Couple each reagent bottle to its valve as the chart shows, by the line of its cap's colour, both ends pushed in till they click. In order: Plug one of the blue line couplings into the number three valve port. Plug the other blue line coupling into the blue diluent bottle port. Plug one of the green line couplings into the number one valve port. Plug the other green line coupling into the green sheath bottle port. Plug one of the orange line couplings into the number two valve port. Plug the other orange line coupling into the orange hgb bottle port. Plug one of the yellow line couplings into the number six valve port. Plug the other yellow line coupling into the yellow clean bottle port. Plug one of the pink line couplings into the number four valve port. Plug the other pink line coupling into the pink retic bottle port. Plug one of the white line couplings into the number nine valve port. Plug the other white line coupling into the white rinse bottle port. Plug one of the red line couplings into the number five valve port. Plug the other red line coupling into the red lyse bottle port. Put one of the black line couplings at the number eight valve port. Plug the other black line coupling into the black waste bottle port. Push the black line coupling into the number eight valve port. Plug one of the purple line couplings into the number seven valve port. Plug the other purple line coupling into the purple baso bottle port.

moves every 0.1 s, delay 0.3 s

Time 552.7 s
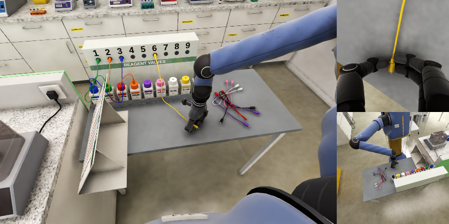C550 R535677372500600500563500578010t500480659i515510660m485515660e629539365

R499499499t500513493i500492494m500490495
R499496499t500513493i500491494m500490495
R500492499m500490495
R500489498t500512494
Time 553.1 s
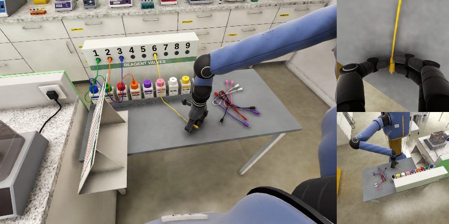C550 R535677372500600500563500578008t500481659i515509660m485515660e629539365

R499488499e502491498
R499488499i500490495e501492498
R499491499
R499495499
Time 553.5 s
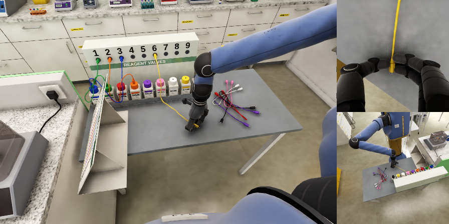C550 R536675371500600499563501578006t500483658i515509660m485514660e630538364

R499496499
hold
hold
hold
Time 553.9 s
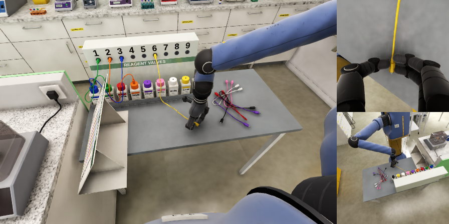C550 R535671372500600499563500578006t500483658i515509660m485514660e630535364

hold
R499496499
R499492500
R500486502502501500500
R502481505504502500500
R505477512507503501500
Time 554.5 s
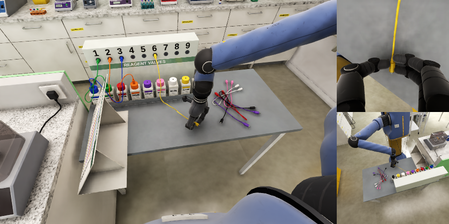C550 R535671371500600499563501578006t500483658i515509660m485514660e630534364

R507474519512506503500
R507474527518509504500e526493481
R505476531521511506500e520496483
R499478531523513507500e516503488
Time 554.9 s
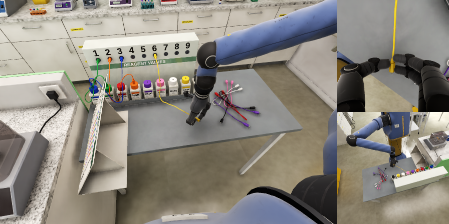C550 R537663375499600506565496576006t500483658i515509660m485514660e634531361

R493480529524514508500e508506495
R488482527524514509500
R484482524524514510500
R483482524524513510500
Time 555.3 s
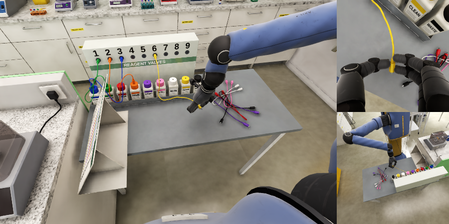C550 R539653389494594535578482560006t500483658i515509660m485514660e641529355

R483481524525512511500
R485477526526511512500e479511516
R488475528527510512500
R489472529527508512500e485524514
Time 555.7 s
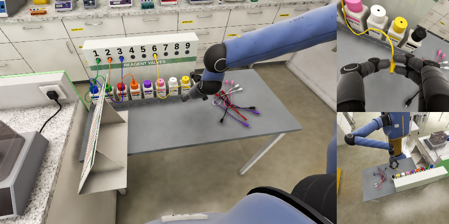C550 R533645402493575566591477535006t500483658i515509660m485514660e636531359

R490472530528507511500e492530508
R494478527527506509500e482522512
R494487523525504508500e464508521
R491497519520501505500e459503523
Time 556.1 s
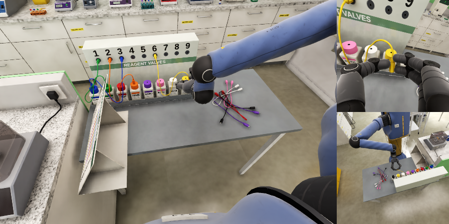C550 R529633417494543590598485513006t500483658i515509660m485514660e627537366

R494505514515500502500e468508517
R497507507510500501500
R499506503506500500500
hold
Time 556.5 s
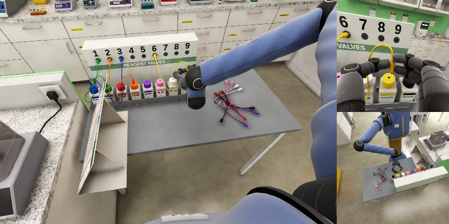C550 R527627429497510599600493503006t500483658i515509660m485514660e618544372

R499500499501500500500
hold
hold
R498501498
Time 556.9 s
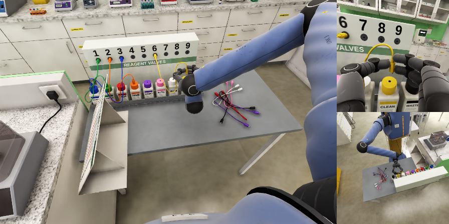C550 R527629431497500600600493503006t500483658i515509660m485514660e612547375

R498504497501500500500
R498507495
R498509495501500501500
R499508496502500501500
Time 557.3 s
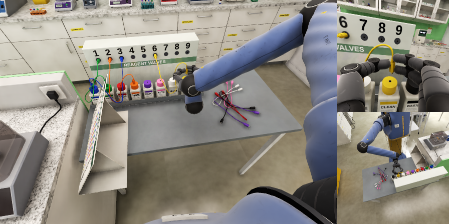C550 R527630432497500600600494503006t500483658i515509660m485514660e612547375

R499506497
R499503498
R499501499
R499501500
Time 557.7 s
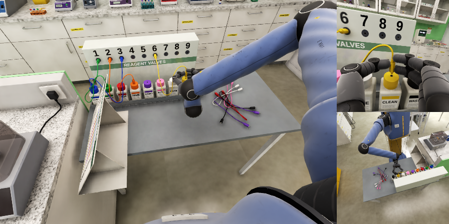C550 R526634430497498600600494503006t500483658i515509660m485514660e610552376

R499501501
R499500501
R498499501
R499499501
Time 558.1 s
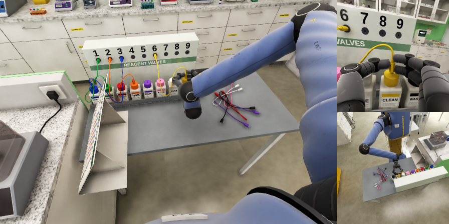C550 R526636430497498600600495503006t500483658i515509660m485514660e610553376

R499499500
R499500499
hold
R499501498
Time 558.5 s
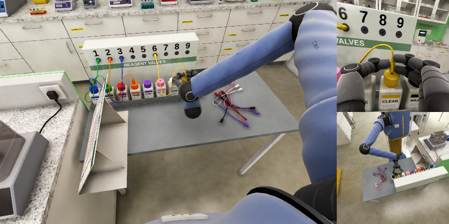C550 R526636432497498600600494503006t500483658i515509661m485514660e609552377

R499502497
R499502496
R499503497
R499504498
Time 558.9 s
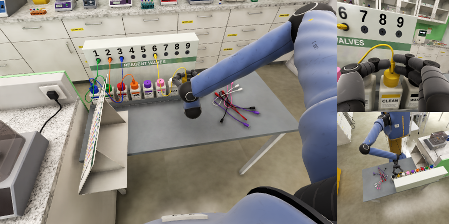C550 R526637432497498600600494503006t500483658i515509661m485514660e609553377

R499504498
R500505499
R500506499
R500506499
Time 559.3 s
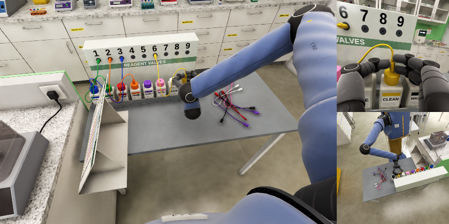C550 R526637431497498600600494503005t500483658i515508660m485514660e608554377

R500506500500500499500
R499507499500500494500
R498508499500501490500
R498508499500501493500
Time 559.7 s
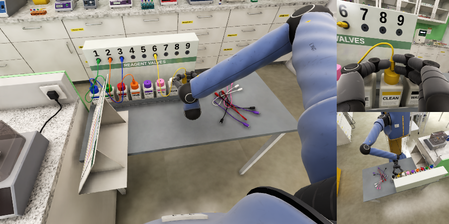C550 R526638432497498600600494503005t500484658i515508660m485514660e608554378

R499507499500500497500
R499504499
R499501499
R500500499
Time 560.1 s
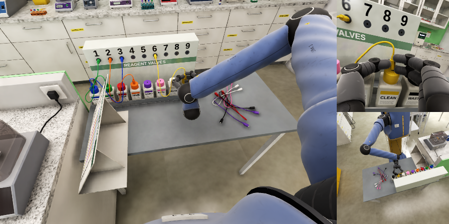C550 R526639432497498600599484502005t500484658i515509661m485514659e608556378

R499499499
R499499499
hold
hold
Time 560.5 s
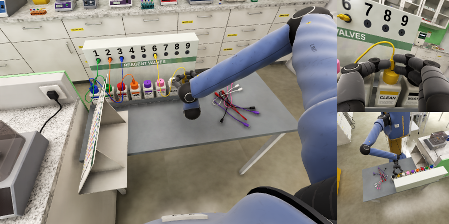C550 R526638432497499600599484503005t500484658i515509661m485514659e608555377

R499498499
R499496499
R499493499
R499490499e498490501
R499489499e499490501
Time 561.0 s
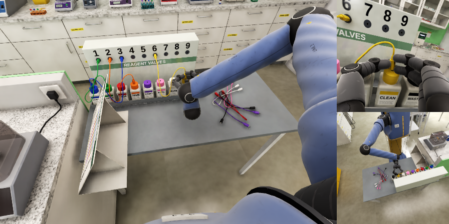C550 R526638431497498600599484503005t500484658i515509661m485513659e609555377

R499488498t500512493i500489493m500490495
R499488498
R499489499
R499492499
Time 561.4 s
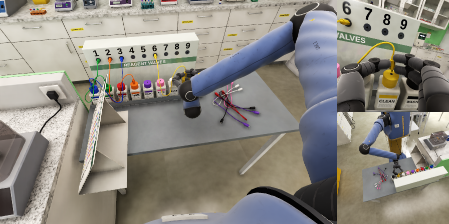C550 R526635431497498600599484503005t500484658i515509661m485513659e610552376

R499495499
hold
hold
hold
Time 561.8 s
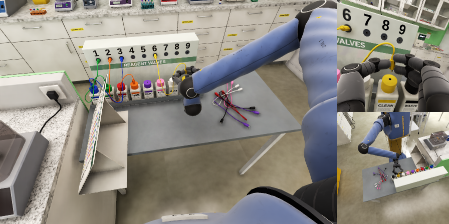C550 R526631431497498600599484503005t500484658i515509661m485513660e612551375

R499497498
R498495498
R498492498
R498490498
R498489497
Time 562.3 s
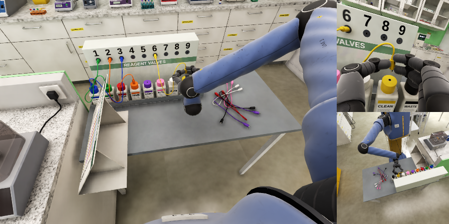C550 R526631431497498600599484503005t500484658i515509661m485513660e612550375

R498489497499500500500
R499494494494499499500
R499502490489498497500
R498512485483497495500
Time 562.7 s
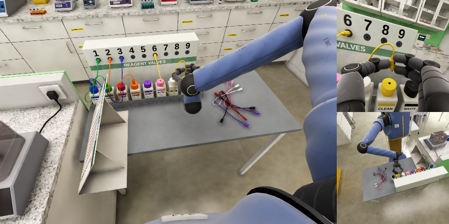C550 R525627431497499600599484503005t500484658i515509661m485513660e614549374

R496518482478497494500
R494515484482498495500e451440513
R497507491489501496500e445433508
R500504494491502497500e457438501
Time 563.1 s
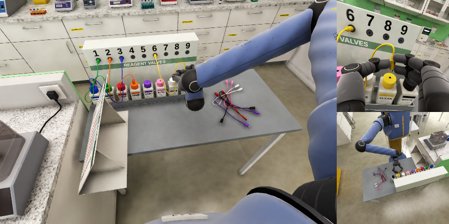C550 R525629428494515599598481509005t500484658i515509661m485513660e615543373

R500503493491502497500e474449495
R499503492491501498500e491464492
R496503492491500498500e503478492
R495504492491500498500e509488493
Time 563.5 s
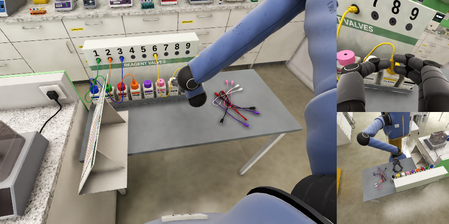C550 R525635423493534594597478515005t500484658i515509661m485513659e598519377

R493506491488500497500e522498492
R489510488479500496500e538511490
R486511485472500497500e547522489
R486510482470499498500e545530490
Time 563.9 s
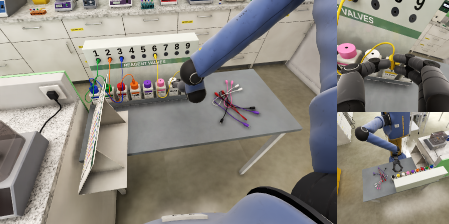C550 R524638421495546589596478517005t500484658i515509661m485513659e596510374

R488510479470497498500e531522492
R489510473470495498500
R489510467471494498500
R490511462472492497500
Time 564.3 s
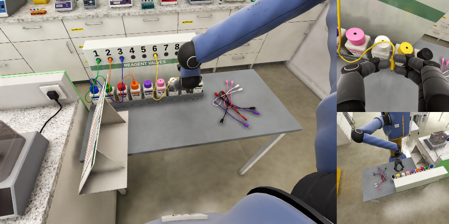C550 R519644415497575566595481525005t500484658i515509661m485513659e611517371

R493513460474491496500
R496515461478491496500e490507506
R498517466483493496500e489508507
R499519474488495497500e491514507
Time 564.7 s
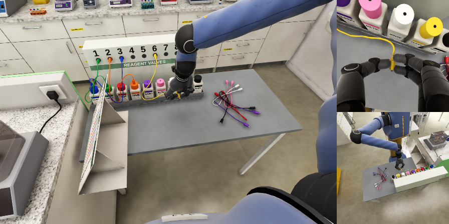C550 R514650400496596529591492540005t500484658i515509661m485513660e613519370

R500522482493497498500e495516506
R502523488e498517505
R503521492e502516503
R503519493e502515502
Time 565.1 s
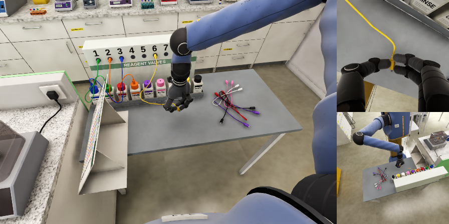C550 R513658385500600503586499551005t500484658i515509661m485513660e608522373

R502515494e503513501
R500509496e503508501
R500505497e501505501
R500502497
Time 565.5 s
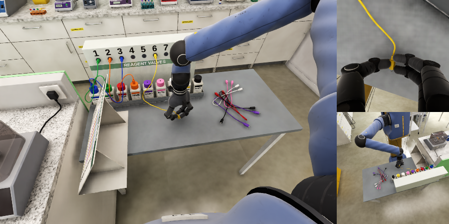C550 R514668381500600500586500551005t500484658i515509661m485513660e607528375

R501501497
R501501496
R502502494
R502504493
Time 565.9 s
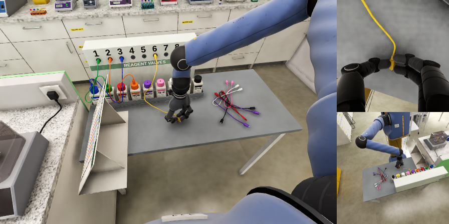C550 R515672380500600500586500551005t500484658i515509661m485513660e607531376

R502504492
R502503493e509512498
R501502494e511515498
R501502496e508515499
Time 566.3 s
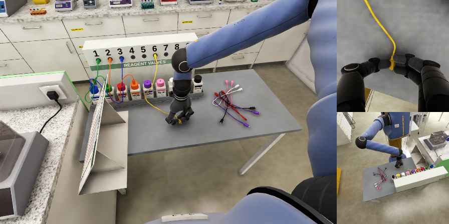C550 R515674378500600501586500551005t500484658i515509661m485513660e607532376

R500500498500500500500e506511499
hold
hold
hold
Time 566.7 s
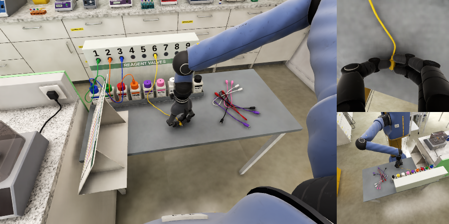C550 R516675376500600501586500551005t500484658i515509661m485513660e610537375

hold
hold
R500499499
hold
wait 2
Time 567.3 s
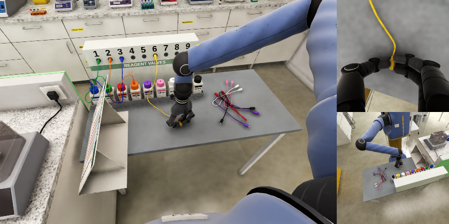C550 R517676376500600500586500551005t500484658i515509661m485513660e611538375

Rt500511494i500490494m500491496
Rt500503497i500500497m500499498
Rt500493500i500511499m500508500
Rt500489501i500515499m500512500
Rt500487503i500516500m500513501
Rt500493501i500509501m500507501
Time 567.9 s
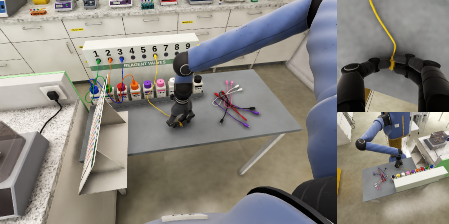C550 R517676376500600500586500551006t500484658i515510660m485514660e611538375

Rt500498499i500504500
hold
hold
hold
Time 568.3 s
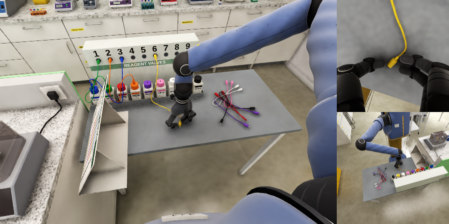C550 R517676376500600500586500551031t500472660i515525660m485526660e611538375

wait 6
R500498499
R500496499
R499493499
R499489499
R499486499
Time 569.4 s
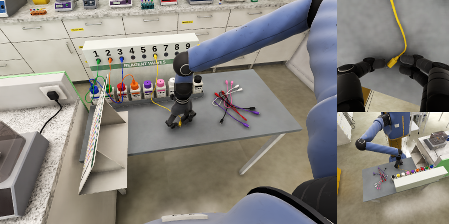C550 R517676376500600500586500551031t500473658i515526660m485526660e611538375

R499486499
R499488498
R499492499
R500495499
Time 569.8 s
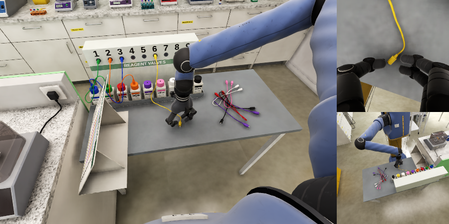C550 R517671376500600500586500551031t500473658i515526660m485526660e612536374

R500497499
hold
hold
R499499499500502500500
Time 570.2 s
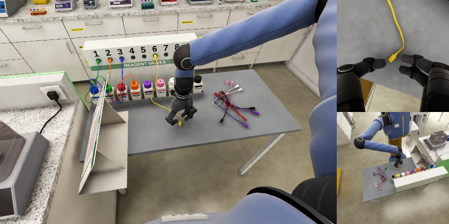C550 R517668375500600500586500551031t500473658i515526660m485526660e612534374

R499499500500506500500
R500500501500512500500
R500500501500517500500
R500501501500522500500e502503499
R500501502500524500500
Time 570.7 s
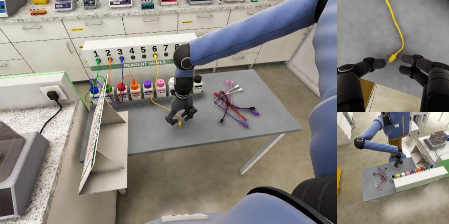C550 R517668376500600500588500548031t500473658i515526660m485526660e613534374

R500501502500522500500
R500501501500518500500
R500501500500512500500
R500501500500506500500
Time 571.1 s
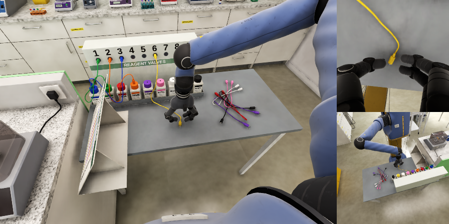C550 R517669377500600500598500518031t500473658i515526660m485526660e613535373

R499500499501503500500
hold
hold
hold
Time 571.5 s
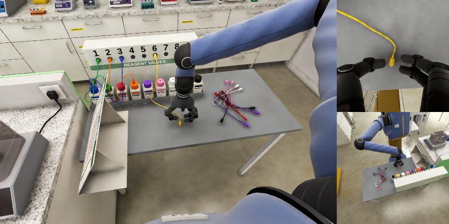C550 R517670378500600500600500497031t500473658i515526660m485526660e614537373

R500502499500499499500
R500506498
R499510498499499500500
R499512499
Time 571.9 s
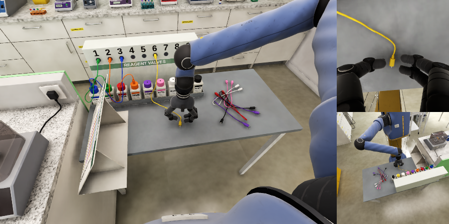C550 R517670378500600500600500497031t500473658i515526660m485526660e614537373

R499512499
R500510498
R500505499
R499502499
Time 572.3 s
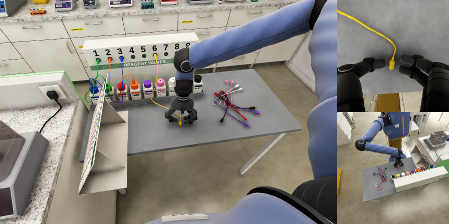C550 R517674377500600499600500498031t500473658i515526660m485526660e613540374

hold
Rt500500501i500500501
hold
hold
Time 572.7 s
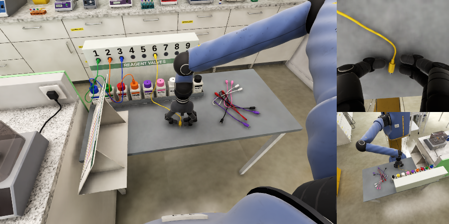C550 R517677377500600499600500498030t500473658i515526659m485525660e612542375

R502500499500497500500t500505501i500496501m500495501e501498499
R504499499500495500500t500505500
R503499499500496500500i500495500m500495500
Rt500503500i500495500m500495500
Ri500495500m500495500
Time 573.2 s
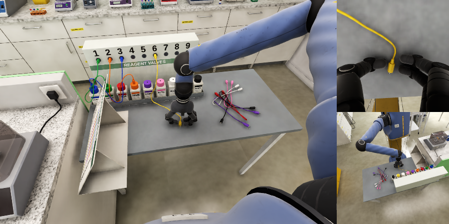C550 R518677378500600499600500501026t500475659i515524660m485523660e612541375

Rt500503500i500495500m500495500
Rt500503500i500495500m500495500
Rt500504500i500495500m500495500
Rt500504500i500495500m500495500
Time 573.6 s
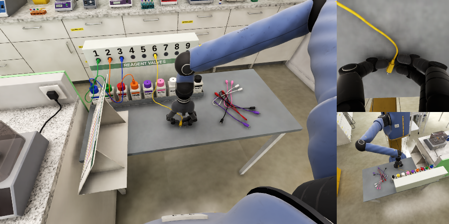C550 R518677378500600499600500503015t500479659i515518660m485517660e613541374

Rt500499500i500495500m500498500
Ri500495500m500501500
Ri500495500
Ri500495500
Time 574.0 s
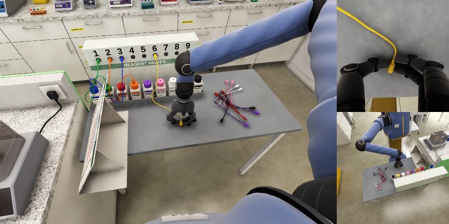C550 R518677377500600499600500503009t500482659i515514660m485513660e613541374

Ri500495500
Ri500495500
Ri500494500
Rt500504499i500498499m500498499
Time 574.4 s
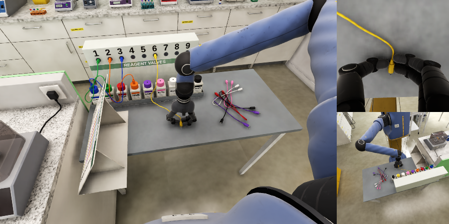C550 R519677378500600499600500503009t500480659i515509660m485514660e613541374

Rt500509496i500496497m500494497
R499498499t500514493i500493494m500490495
R500496499t500514493i500491494m500489494
R500492498t500509496i500494496m500491496
